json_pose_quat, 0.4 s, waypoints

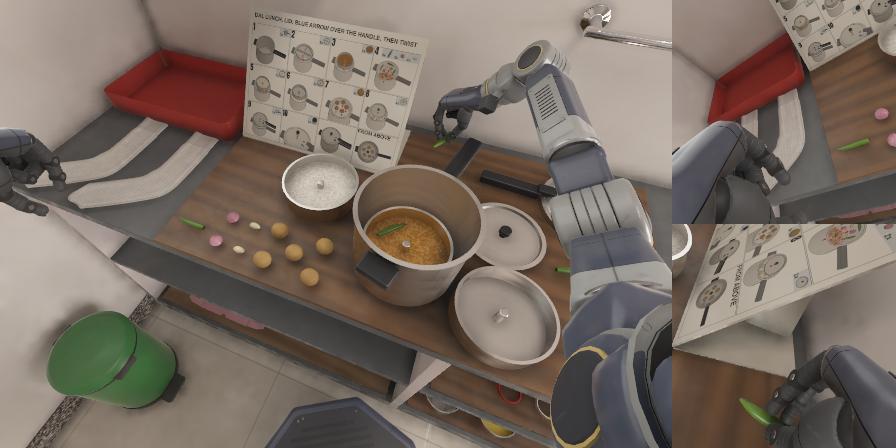R 679 -359 96, 2 1 -100, 80 60 2, 4, tips 15 37 125, 24 56 126, 6 57 125, -10 41 58, -22 42 52. L 457 342 255, 0 0 -100, -97 26 0, 15, tips 15 -26 124, 15 -68 125, 7 -43 74, -10 -41 66, -22 -39 60. Base. Head -9 54. Camera 106 -11 603, 57 -9 -82, -15 -99 0
{"right": {"position": [0.679, -0.359, 0.096], "rotation": [0.005, 0.448, 0.894, 0.010], "gripper": 0.004, "thumb": [0.015, 0.037, 0.125], "index": [0.024, 0.056, 0.126], "middle": [0.006, 0.057, 0.125], "ring": [-0.010, 0.041, 0.058], "little": [-0.022, 0.042, 0.052]}, "left": {"position": [0.457, 0.342, 0.255], "rotation": [0.001, -0.608, 0.794, 0.001], "gripper": 0.015, "thumb": [0.015, -0.026, 0.124], "index": [0.015, -0.068, 0.125], "middle": [0.007, -0.043, 0.074], "ring": [-0.010, -0.041, 0.066], "little": [-0.022, -0.039, 0.060]}, "base": [0.000, 0.000, 0.000], "head": [-0.148, 0.951]}

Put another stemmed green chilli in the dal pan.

{"right": {"position": [0.595, -0.294, 0.196], "rotation": [0.014, 0.336, 0.941, 0.042], "gripper": 0.000, "thumb": [0.016, 0.046, 0.122], "index": [0.023, 0.050, 0.124], "middle": [0.006, 0.052, 0.124], "ring": [-0.010, 0.042, 0.057], "little": [-0.021, 0.041, 0.053]}, "left": {"index": [0.015, -0.067, 0.125], "ring": [-0.010, -0.041, 0.065], "little": [-0.021, -0.040, 0.060]}, "head": [-0.146, 0.951]}
